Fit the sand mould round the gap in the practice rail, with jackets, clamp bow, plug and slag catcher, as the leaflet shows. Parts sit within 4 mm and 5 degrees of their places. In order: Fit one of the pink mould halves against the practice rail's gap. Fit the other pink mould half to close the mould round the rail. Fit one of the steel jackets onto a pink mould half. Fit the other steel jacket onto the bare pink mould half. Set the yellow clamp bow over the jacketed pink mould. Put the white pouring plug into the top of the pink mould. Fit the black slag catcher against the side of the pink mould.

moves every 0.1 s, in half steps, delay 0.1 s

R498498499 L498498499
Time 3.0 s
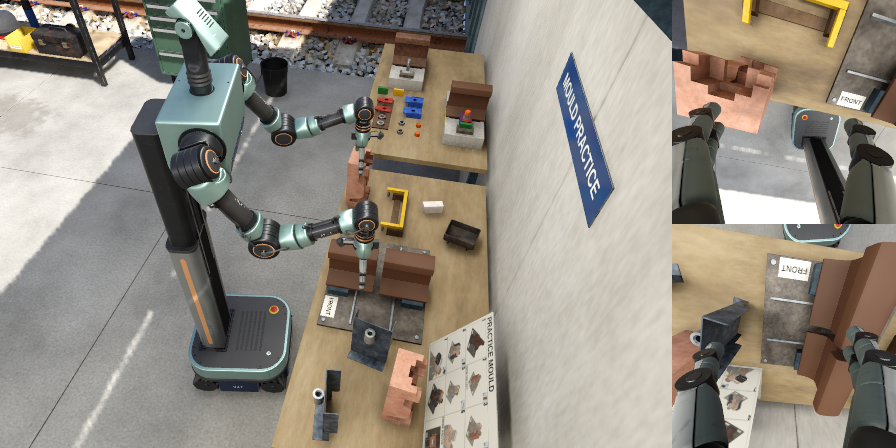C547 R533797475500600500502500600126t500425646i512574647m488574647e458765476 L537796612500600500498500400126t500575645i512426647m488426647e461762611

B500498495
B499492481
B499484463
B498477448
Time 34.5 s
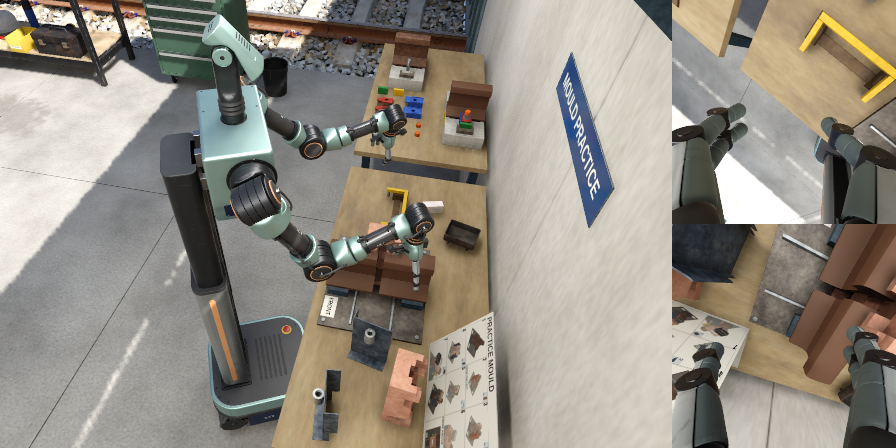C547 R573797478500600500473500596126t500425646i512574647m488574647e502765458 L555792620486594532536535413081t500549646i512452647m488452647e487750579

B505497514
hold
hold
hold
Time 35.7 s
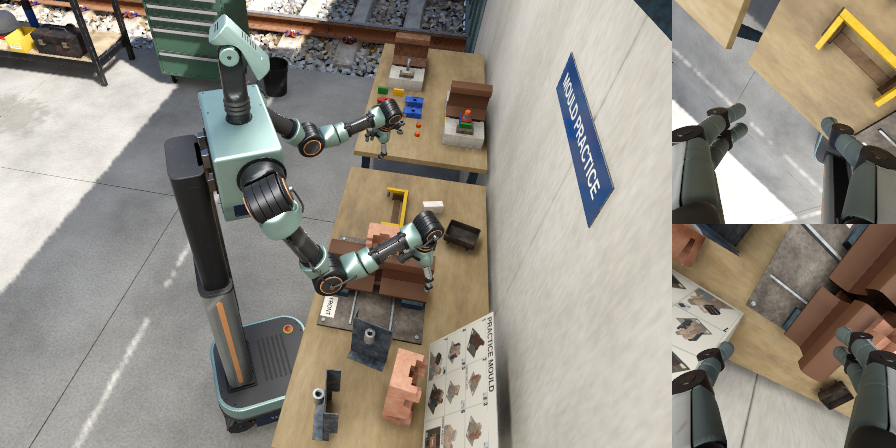C547 R577799465501600508449494586104t500439646i512559647m488559647e505765434 L552791624485594531539535415081t500549646i512452647m488452647e486750580

R490498395511466505500t500505500i500495500m500495500
R483494398509468505500t500506500i500496500m500496500
R480490399509470505500t500507500i500496500m500496500
R478490399507472507500t500500501
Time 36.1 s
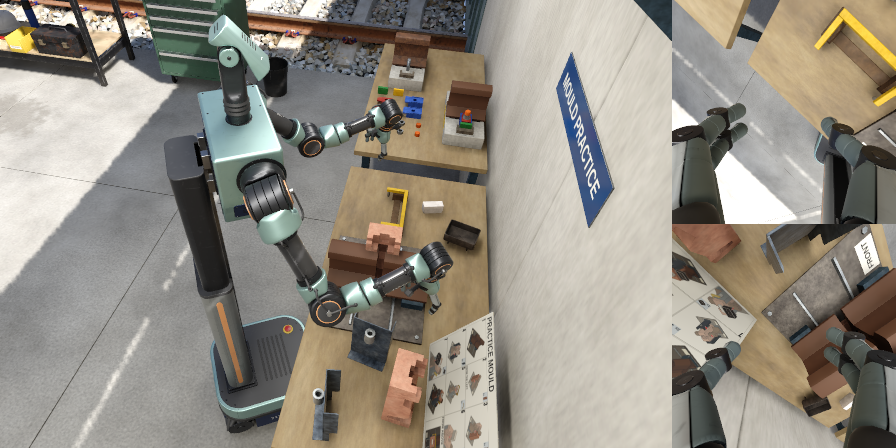C547 R575799443495599515430486570089t500445646i512552647m488552647e503756407 L552791624485594531539535415081t500549646i512452647m488452647e486750580

R477490396505470510500t500513501i500486500m500486500
R476492398505470510500t500502500i500499500m500499500
R471496398503470511500t500503499
R468502403501472510500
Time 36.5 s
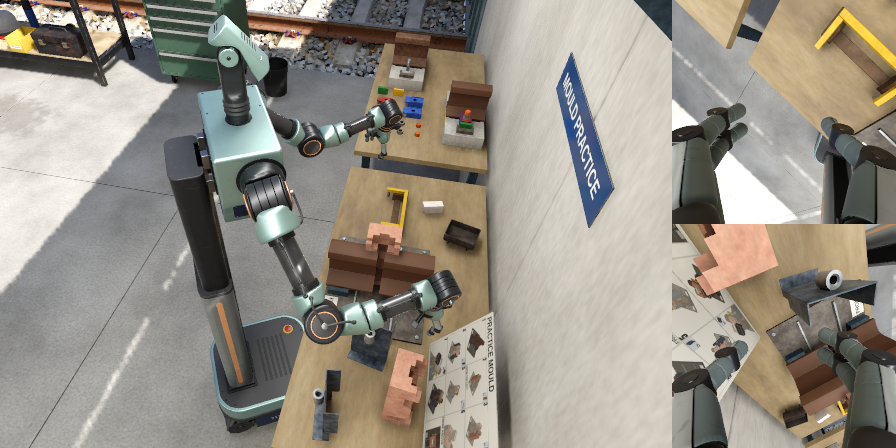C547 R570797420484597517418477552074t500453647i512544647m488544647e501744391 L552791624485594531539535415081t500549646i512452647m488452647e486750580

R464506402498470511500
R463508407497472512500
R467508428496478510500
R475506449497484505500
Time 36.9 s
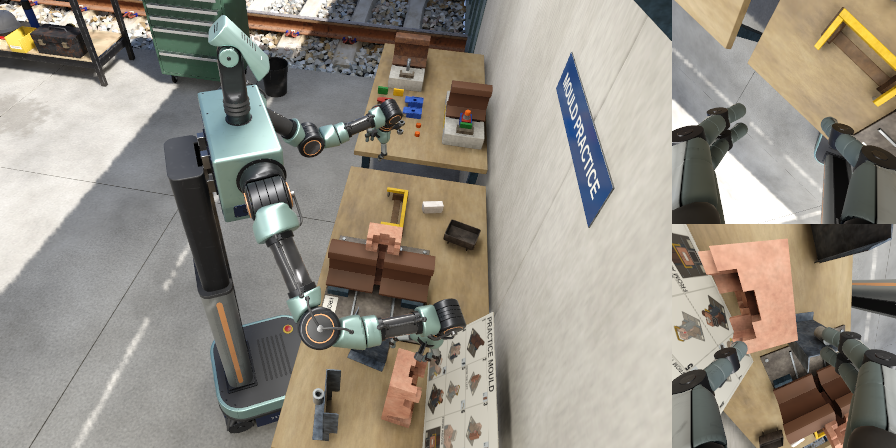C547 R564799401474596513411471536080t500451646i512548647m488548647e500738385 L552791624485594531539535415081t500549646i512452647m488452647e486750580

R485502474498492503500
R494498494
hold
hold
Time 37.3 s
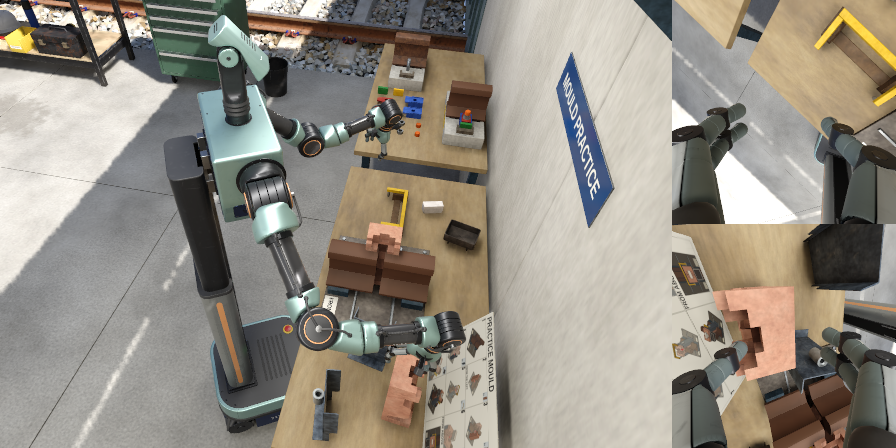C547 R561800394470595510410469529080t500451646i512548647m488548647e499736383 L552791624485594531539535415081t500549646i512452647m488452647e486750580

hold
hold
R494496501
R493494503
hold
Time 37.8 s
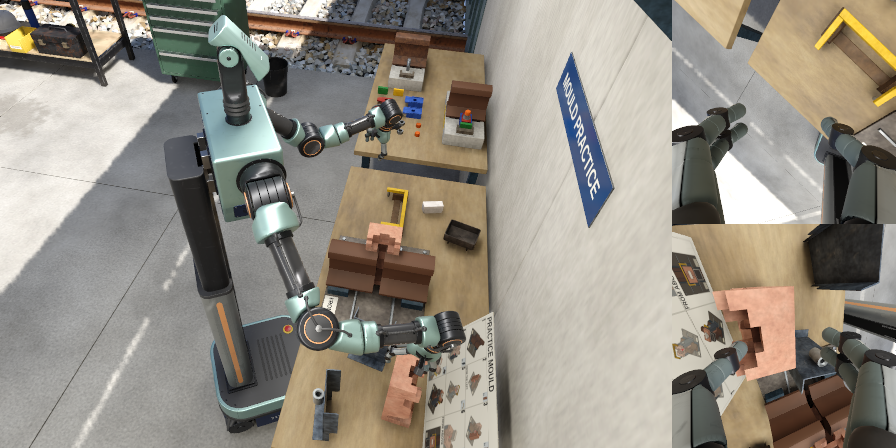C547 R561800394470595510410469530080t500451646i512548647m488548647e499736383 L552791624485594532539535415081t500549646i512452647m488452647e486750580

hold
hold
R496516502500498500500
R497536501
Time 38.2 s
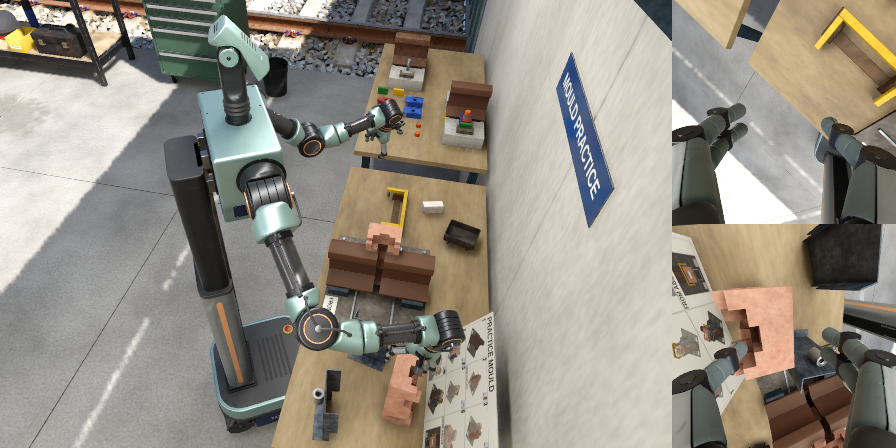C547 R561801394470595510410469529080t500451646i512548647m488548647e499736383 L552791624485594531539535415081t500549646i512452647m488452647e486750580

R497552501
R496560502
R496558502
R497556501
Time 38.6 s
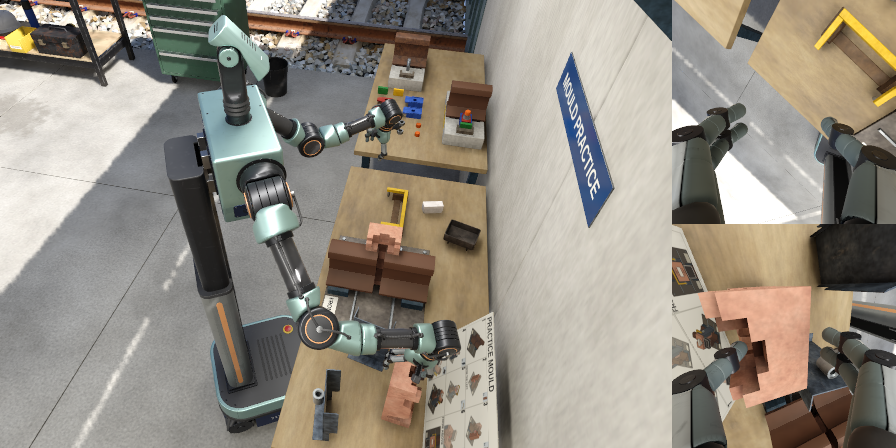C547 R560814394470595510410468529080t500451646i512548647m488548647e499744390 L552791624485594531539535415081t500549646i512452647m488452647e486750580

R497542501
R496528502
R496512502
hold
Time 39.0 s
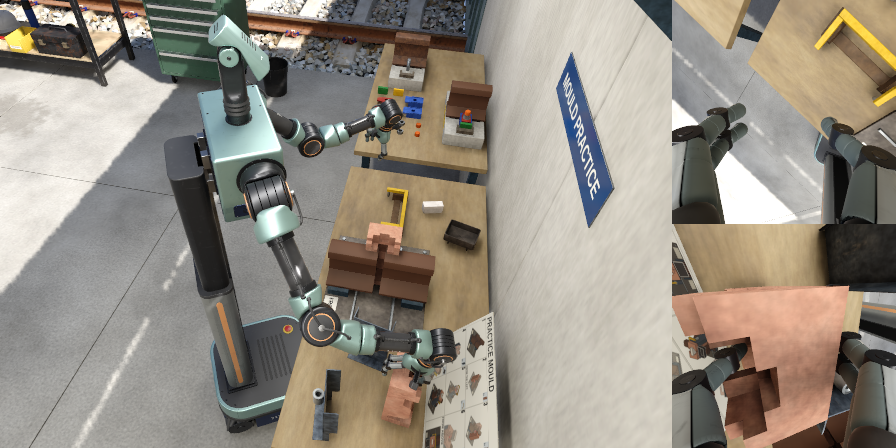C547 R560821394470595510410468529080t500451646i512548647m488548647e500747393 L552791624485594531539535415081t500549646i512452647m488452647e486750580

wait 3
Rt500503500i500496500m500496500
Rt500504500i500495500m500495500
hold
Rt500503500i500495500m500495500
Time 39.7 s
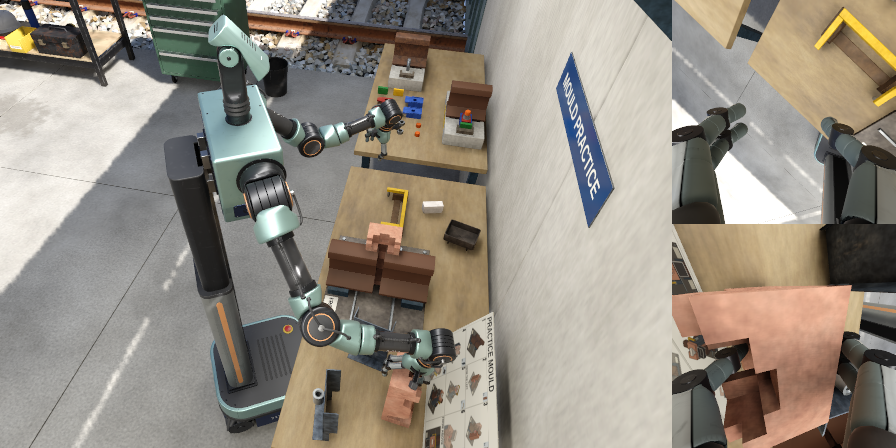C547 R560821394470595510410469529074t500454646i512545647m488545647e500747393 L552791624485594531539535415081t500549646i512452647m488452647e486750580

Ri500495500m500495500
Rt500502500i500495500m500495500
Rt500504500i500495500m500495500
Rt500505500i500495500m500495500
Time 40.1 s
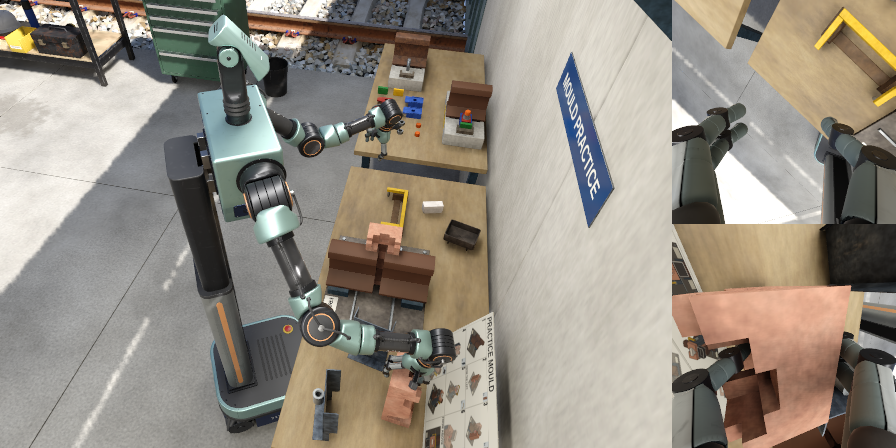C547 R560821394470595510410469529065t500457646i512539647m488539647e500747393 L552791624485594531539535415081t500549646i512452647m488452647e486750580

Rt500505500i500495500m500495500
Rt500505500i500495500m500495500
Rt500505500i500495500m500495500
Rt500505500i500495500m500495500
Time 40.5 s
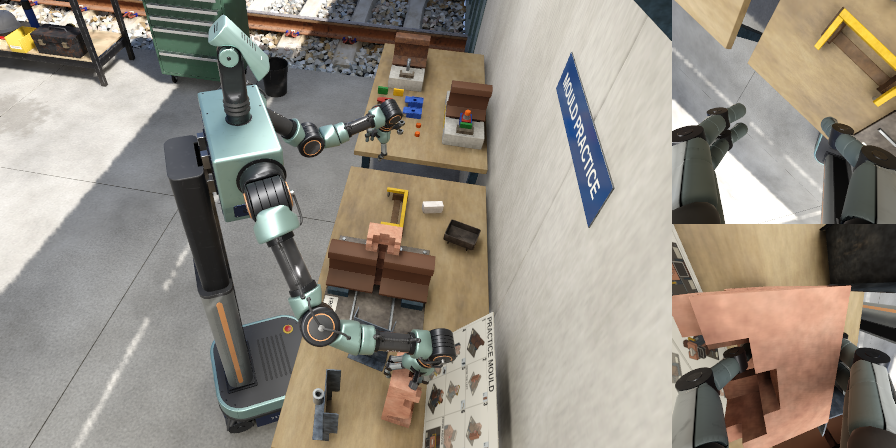C547 R560821394470595510410469529054t500463646i512534647m488534647e500747393 L552791624485594531539535415081t500549646i512452647m488452647e486750580

Rt500505500i500495500m500495500
Rt500505500i500499500m500499500
Rt500502500
Rt500514496i500489497m500489497
Rt500528490i500477493m500477493
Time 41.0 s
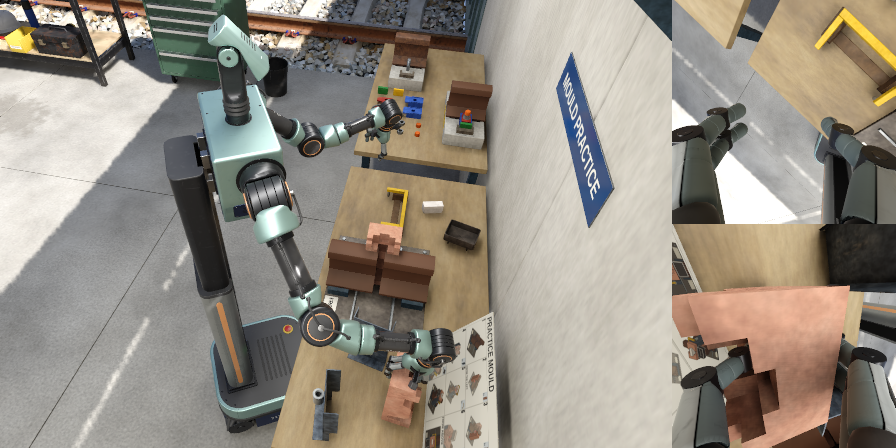C547 R560821394470595510410469529049t500467646i512532647m488532647e500747393 L552791624485594531539535415081t500549646i512452647m488452647e486750580

Rt500537484i500468489m500468489
R499492502t500534485
R499474502t500534485i500468489m500468489
R499454502t500533486
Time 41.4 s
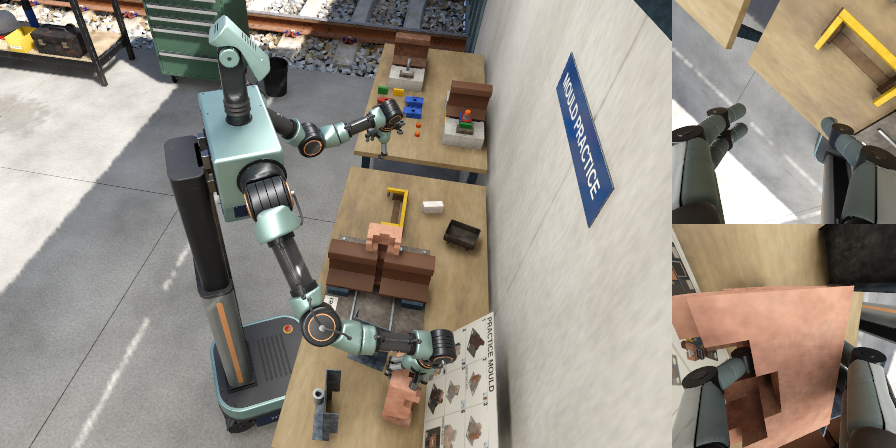C547 R560821394469594510410467529042t500471644i512530646m488530646e500747394 L552791624485594532539535415081t500549646i512452647m488452647e486750580

R501426503499502494500t500534485i500469490m500469490
R501402510499506494500
R501374522498514496500
R502372534498522496500
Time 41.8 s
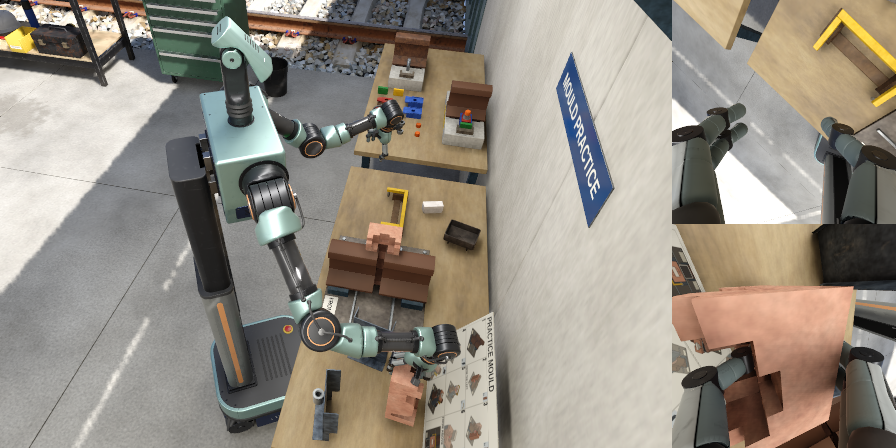C547 R561809395470595511411468532042t500471644i512530647m488530647e498739385 L553791623485594532539535415081t500549646i512452647m488452647e486750580

R508382545499526497500
R509394550501528498500
R509394550499528497500
R509392550499528497500
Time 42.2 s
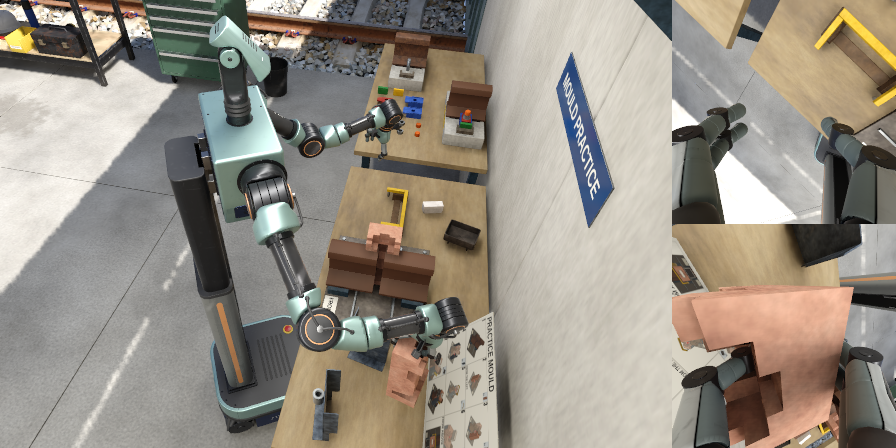C547 R563790403472595516418468547042t500471644i512530647m488530647e499732381 L552791624485594532539535415081t500549646i512452647m488452647e486750580

R507394549499528497500
R507398549499528497500
R507410546498530499500
R508420545499532497500
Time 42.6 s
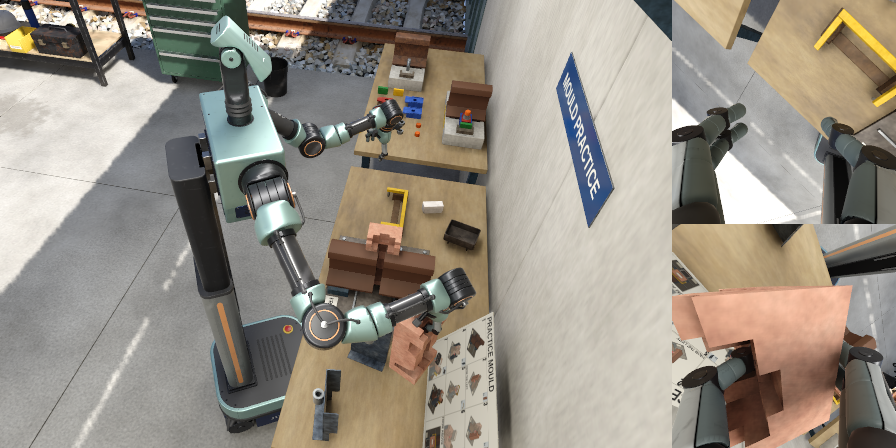C547 R566772414476595521429468563042t500471644i512530647m488530647e502725379 L553791624485594532539535415081t500549646i512452647m488452647e486750580

R506436544499534497500
R504448543498536499500
R499460544498536499500
R496470545499534497500
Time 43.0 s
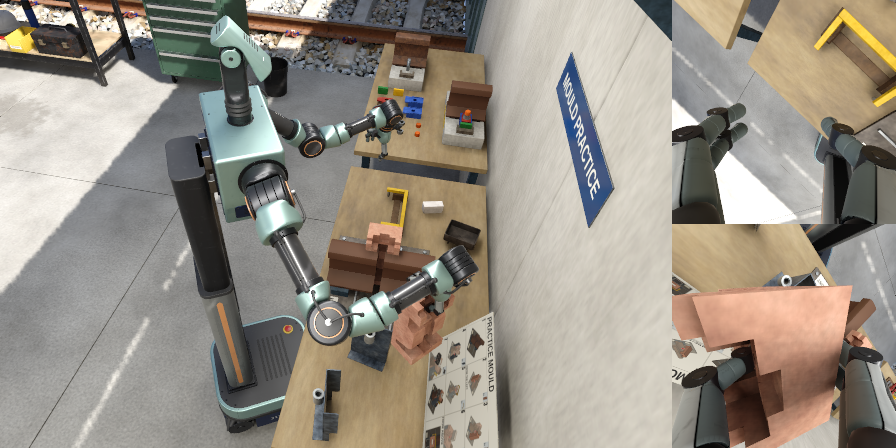C547 R568761423482595526448468579042t500471644i512530647m488530647e506726381 L553791624485594532539535415081t500549646i512452647m488452647e486750580

R493476542499530497500
R491480537498526499500
R490484531497522498500
R490486527497518498500
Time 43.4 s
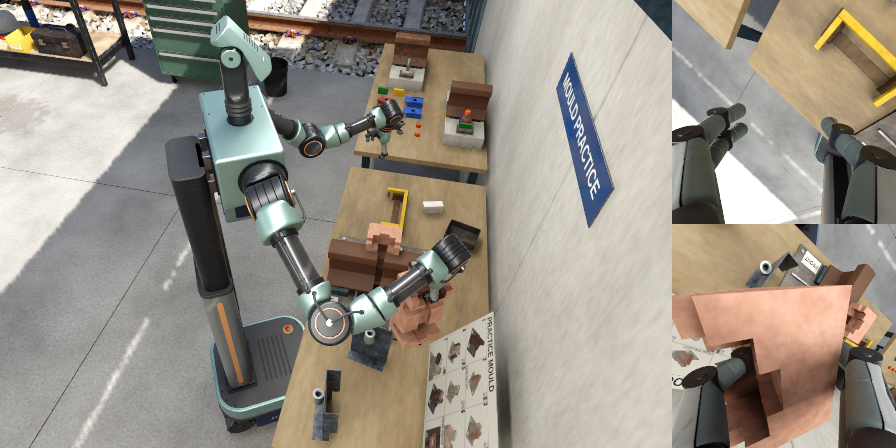C547 R569760433489595530469468590042t500471644i512530647m488530647e506728383 L553791624485594532539535415081t500549646i512452647m488452647e486750580

R489486521498514499500
R491484518499512497500
R491484515498510496500
R490484513497508498500
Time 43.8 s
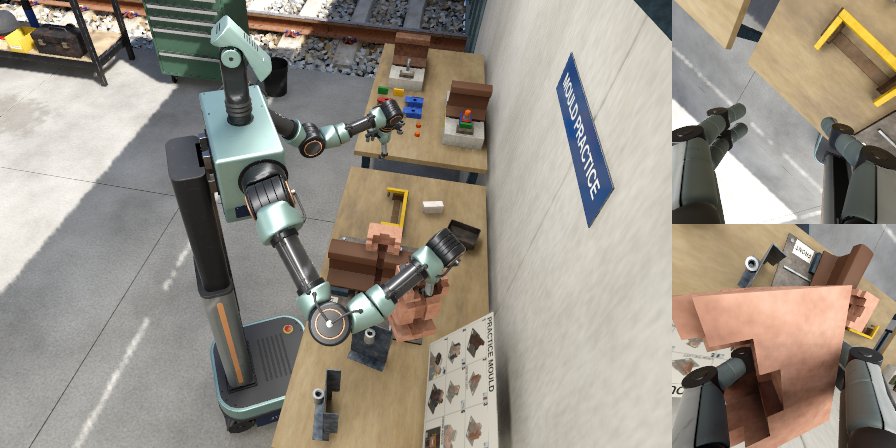C547 R569761437492595531478468592042t500471644i512530647m488530647e506730383 L553791624485594532539535415081t500549646i512452647m488452647e486750580

R489484510497506498500
R489482510497506498500
R491482506496506500500
R492482505
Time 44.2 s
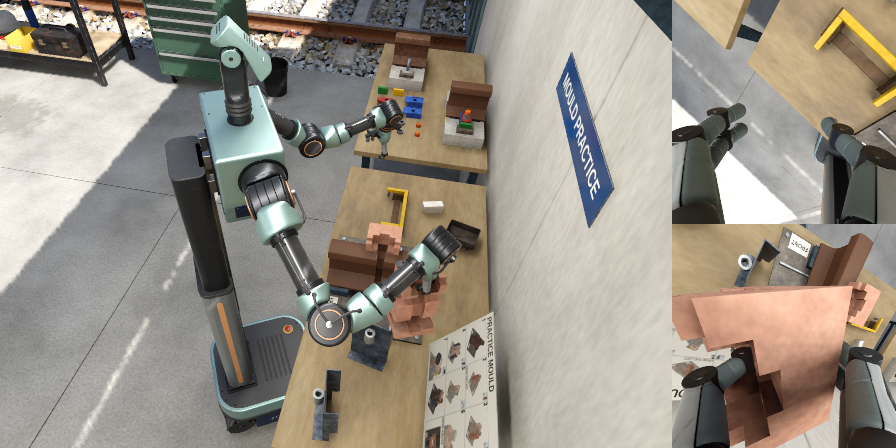C547 R568761440494595531483469593042t500471644i512530647m488530647e505731384 L553791624485594532539535415081t500549646i512452647m488452647e486750580

hold
hold
hold
hold
R490480501
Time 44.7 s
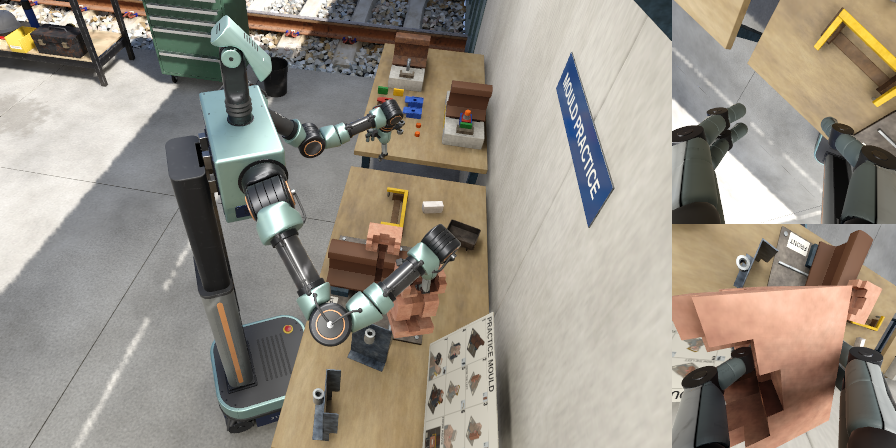C547 R568761440494595530484469594042t500471644i512530647m488530647e506732385 L553791624485594532539535415081t500549646i512452647m488452647e486750580

R487480502
R487478502
hold
R491480499
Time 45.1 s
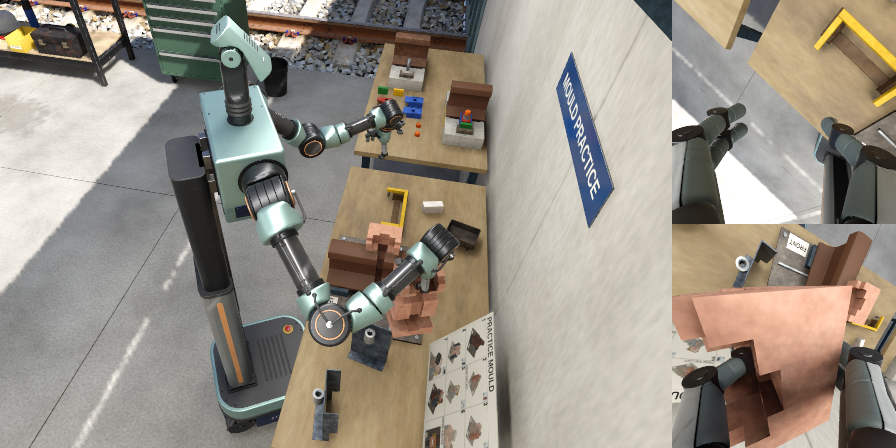C547 R567761441494595530484469594042t500471644i512530647m488530647e506732384 L553791624485594532539535415081t500549646i512452647m488452647e486750580

hold
hold
B498503498
B492512491
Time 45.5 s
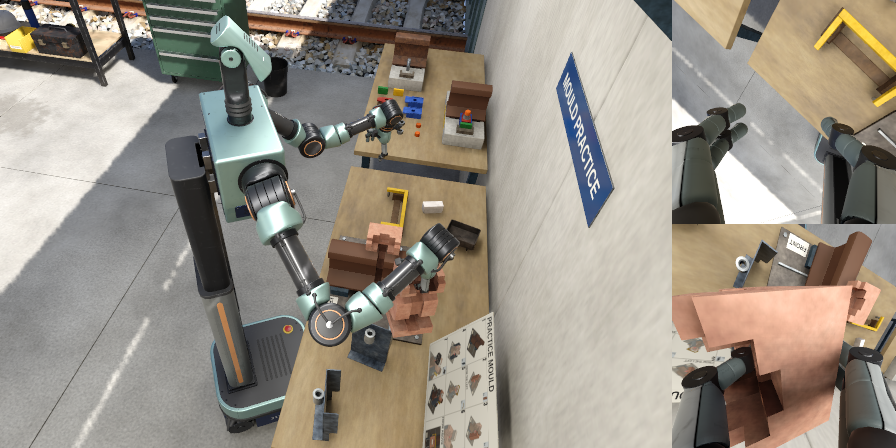C547 R567761441494595530484469594042t500471644i512530647m488530647e505732384 L553792624485594532539535415081t500549646i512452647m488452647e486750580

B485524482
B478536474
B473544468
B470549464
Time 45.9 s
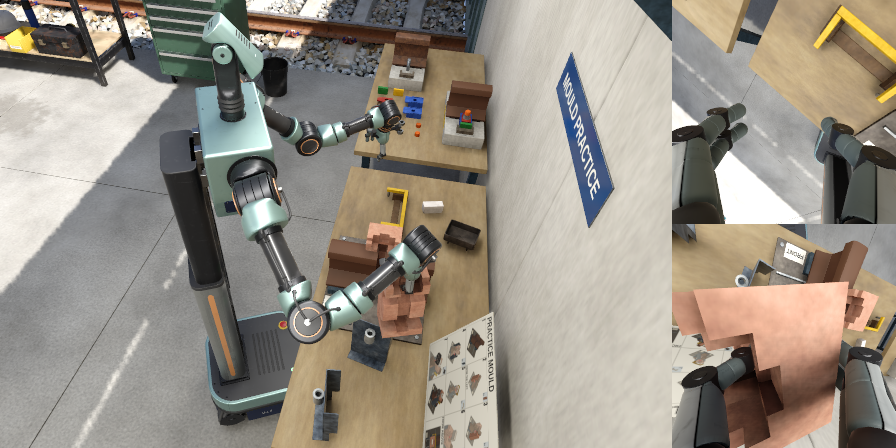C547 R555762441496595531490469595042t500471644i512530648m488530647e492731388 L551792624487594533534535413081t500549646i512452647m488452647e481750584

B470550463
B471547465
B476539471
B482530477
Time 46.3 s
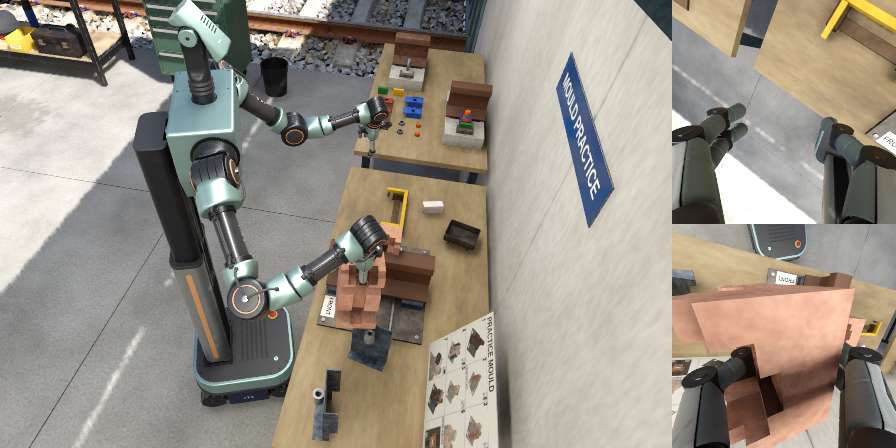C547 R525760447500595531501469595042t500471644i512530647m488530648e455732402 L543791630491594533523535409081t500549646i512452647m488452647e471750597

B489518485
hold
hold
hold
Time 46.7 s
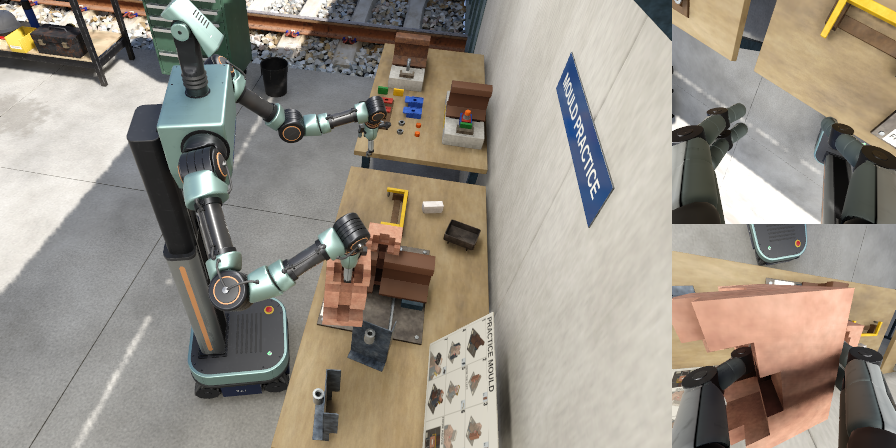C547 R520761448500595531504469595042t500471644i512530647m488530648e449733405 L543792630492594534521535409081t500549646i512452647m488452647e469749600

hold
R486478503497500498500
hold
hold
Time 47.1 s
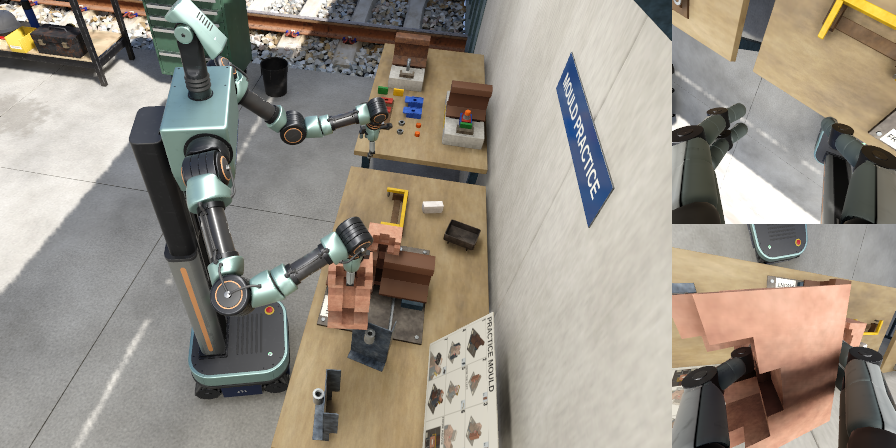C547 R521761447501595531504469595042t500471644i512530648m488530647e448731403 L544791629492594534521535409081t500549646i512452647m488452647e469750600

hold
hold
hold
R502480501497506501500
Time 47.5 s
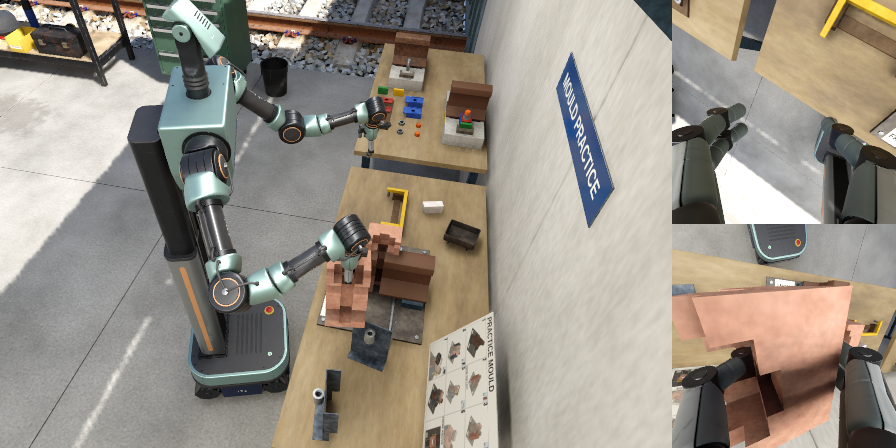C547 R520761447501595531504469595042t500471644i512530648m488530647e448731404 L543791629492594534521535409081t500549646i512452647m488452647e469750600

R507478504498514499500 L492498505
R516476505497522498500
R523476505497528498500
R530476504497534498500
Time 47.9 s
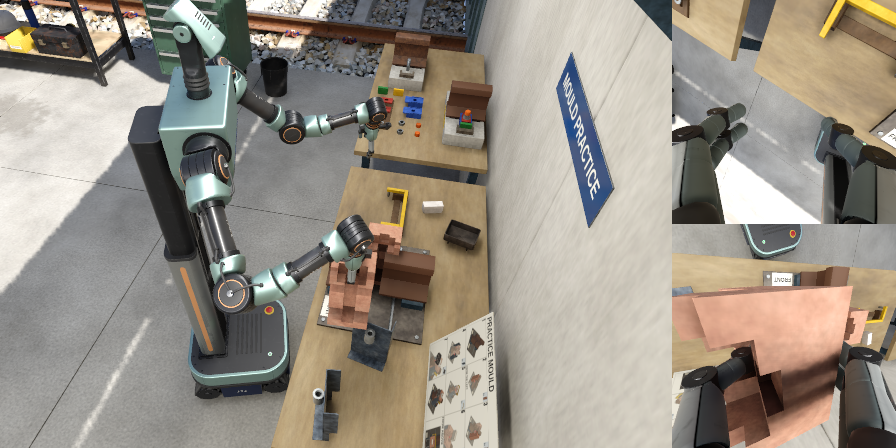C547 R526761447506595531518469593041t500471644i512530648m488530647e451735407 L543792629492594534521535409081t500549646i512452647m488452647e469750600

R536478503498536499500
R536478503498536499500
R533478504497536498500
R532478506497536498500
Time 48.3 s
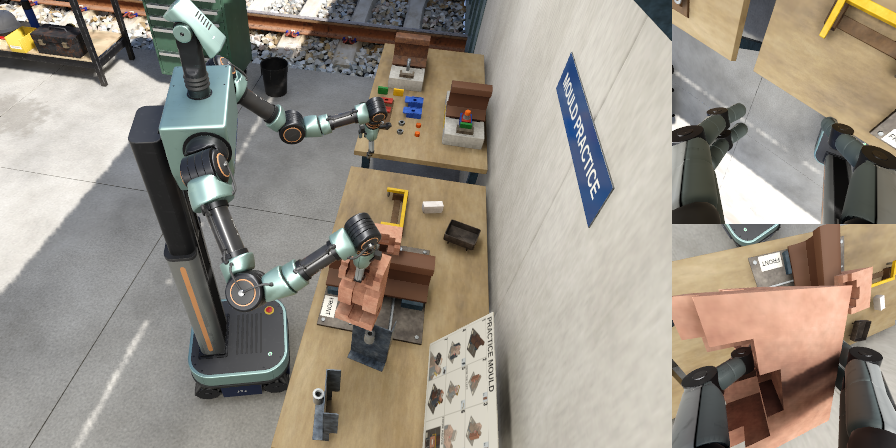C547 R535760447514595528543469585042t500471644i512530648m488530647e457740414 L543792629492594534521535409081t500549646i512452647m488452647e469750600

R531478507498538499500
R530478509498538499500
R530480509497536498500
R530482509497536498500
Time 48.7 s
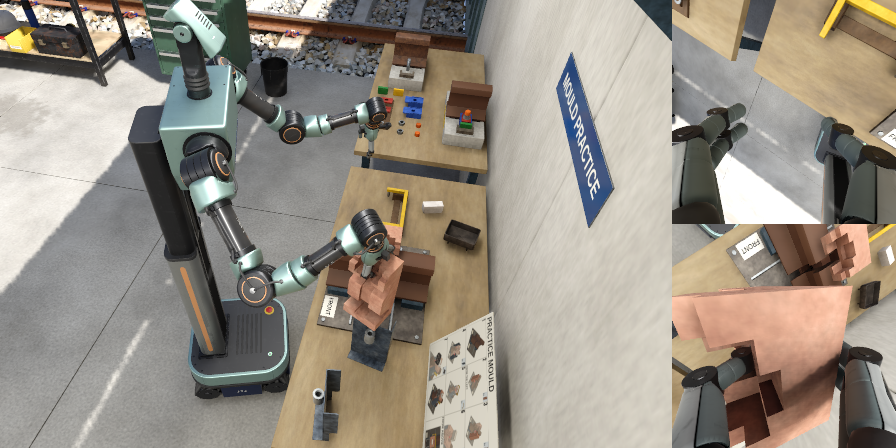C547 R544761448522595523565468569042t500471644i512530648m488530647e463745421 L543792629492594534521535409081t500549646i512452647m488452647e469750600

R529482511498536499500
R529482511498536499500
R529482511498536499500
R526480511498536499500 L492496505
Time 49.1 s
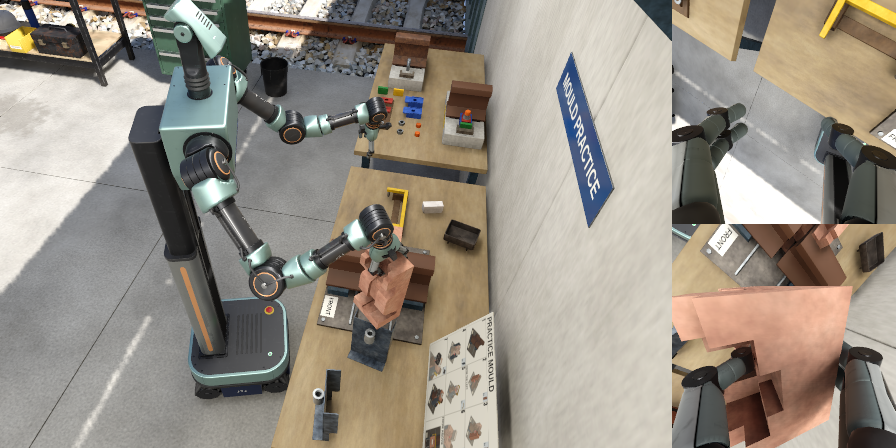C547 R552762450528595517581468549041t500471644i512530648m488530647e468748430 L543792629492594534521535409081t500549646i512452647m488452647e469750600

R525480513497536498500
R525478513497536498500
R526476511498538499500
R524474510498538499500
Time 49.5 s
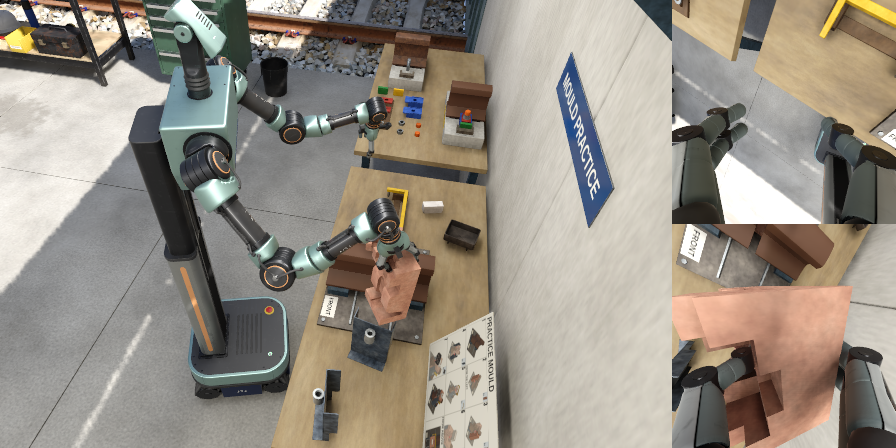C547 R559762451532594509590467528042t500471644i512530648m488530647e472750437 L543792629492594534521535409081t500549646i512452647m488452647e469750600

R523472509498536499500
R523468509498536499500
R523466509498536499500
R520466510498536499500
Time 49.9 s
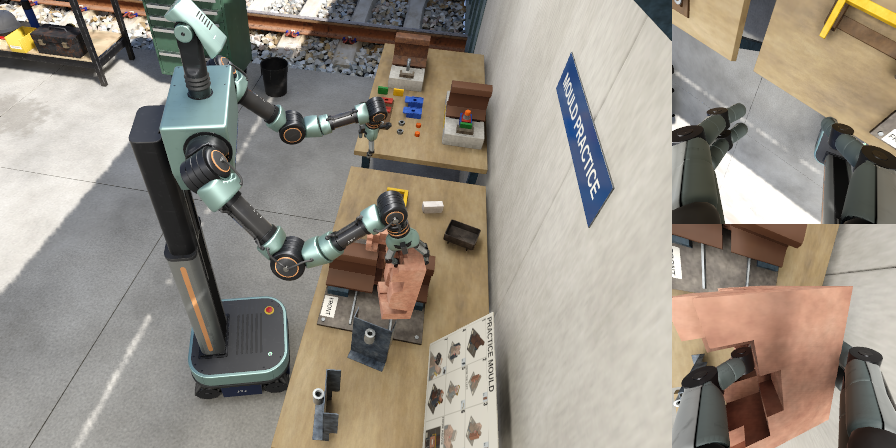C547 R566761452534594499594467502041t500471644i512530648m488530647e478750446 L543792629492594534521535409081t500549646i512452647m488452647e469750600

R517466510498536499500
R513468510498536499500
R510472511498536499500
R504478512500536500500
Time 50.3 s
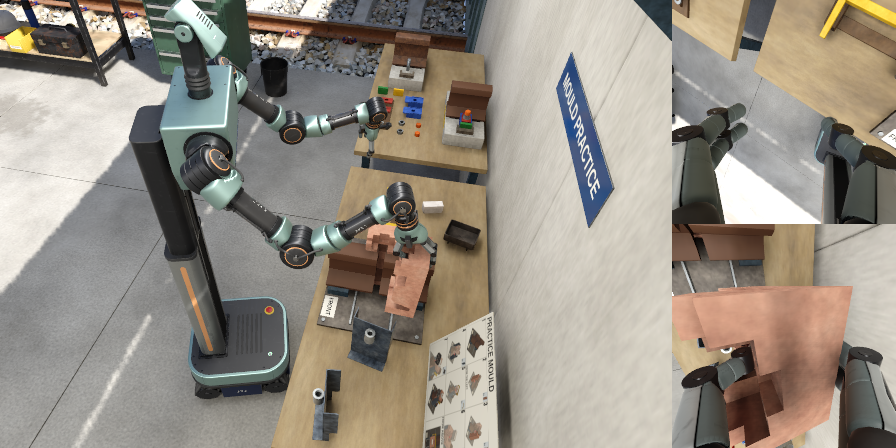C547 R572760453532594488590466473041t500471644i512530648m488530647e484747457 L543792629492594534521535409081t500549646i512452647m488452647e469750600

R499482513500536500500
R495488516500538500500
R491496515498538499500
R485504517498536499500
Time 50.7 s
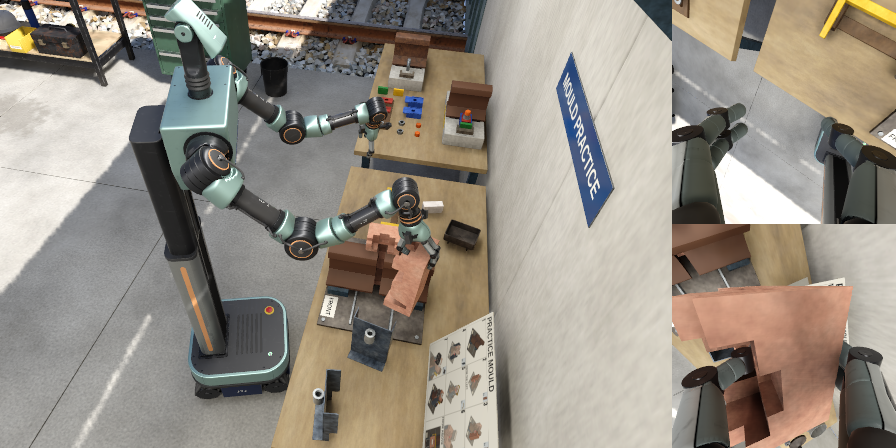C547 R573762455529594481581465452041t500471644i512530648m488530647e485746461 L543792629492594534521535409081t500549646i512452647m488452647e469750600

R481510519500536500500
R477516521500536500500
R474520524501536498500
R470526522501536498500
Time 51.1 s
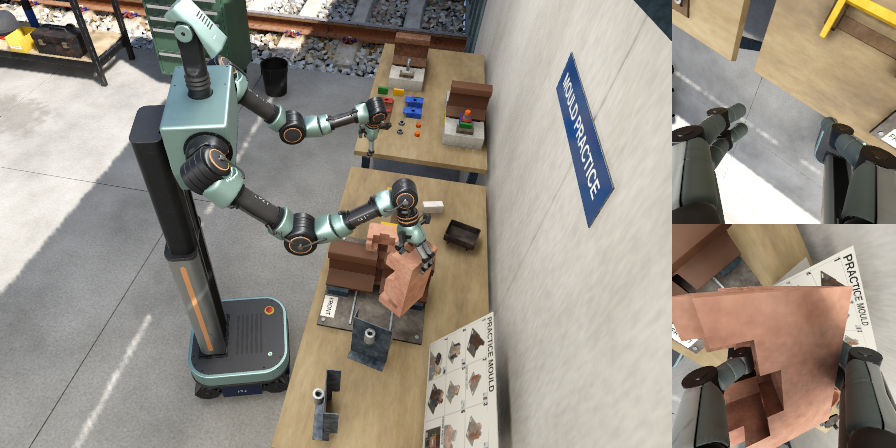C547 R569771458523593472562464430041t500471644i512530648m488530647e483750469 L543792629492594534521535409081t500549646i512452647m488452647e469750600

R467528522500536500500
R466532524502536501500
R464536525502536501500
R462540524500538500500
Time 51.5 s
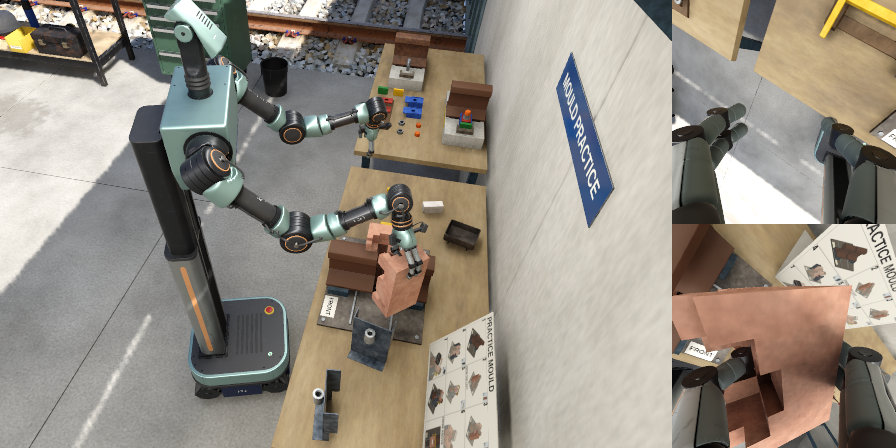C547 R564782462514593467540464416041t500471644i512530648m488530647e479754474 L543792629492594534521535409081t500549646i512452647m488452647e469750600

R461542525500538500500
R461542525500536500500
R461542525500536500500
R461542525500536500500
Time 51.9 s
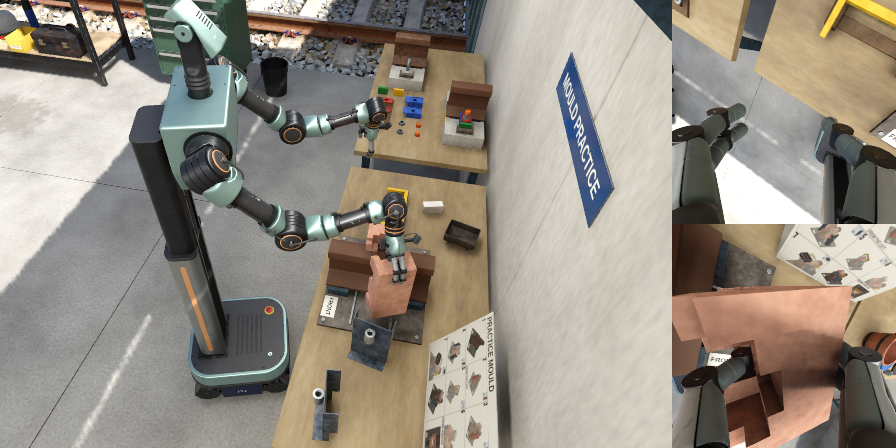C547 R556796466505593463516463409041t500471644i512529648m488529647e475757479 L543792629492594534521535409081t500549646i512452647m488452647e469750600

R462542524502536501500
R465536523502530501500
R471526520501524498500
R477514514501520498500
